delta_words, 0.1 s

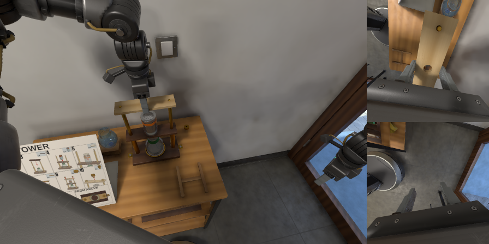R 518 623 271, 0 100 0, 81 0 59, 62. L -134 426 451, 0 100 0, -20 0 98, 57. Base. Head 21 49. Camera 745, 0 76 65, 100 0 0

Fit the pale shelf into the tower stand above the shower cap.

R right 0 L down 9 close 10
